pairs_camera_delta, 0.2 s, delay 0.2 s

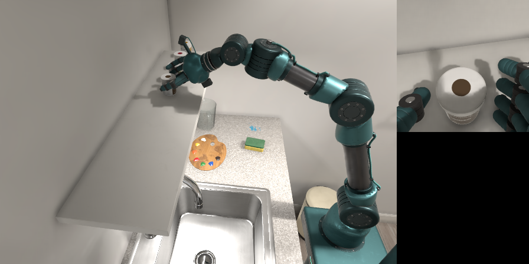R -95 -174 878, -80 25 54, 30 -61 74, 73, tips 0 -47 144, 35 45 147, 12 45 147, -12 45 147, -35 45 147. Camera 1823, -3 -78 -63

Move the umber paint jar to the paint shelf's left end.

position x=+0 y=+0 z=+0 grip=-21 thumb thumb_x=+0 thumb_y=+12 thumb_z=+0 index index_x=+0 index_y=-12 index_z=+0 middle middle_x=+0 middle_y=-12 middle_z=+0 ring ring_x=+0 ring_y=-12 ring_z=+0 little little_x=+0 little_y=-12 little_z=+0
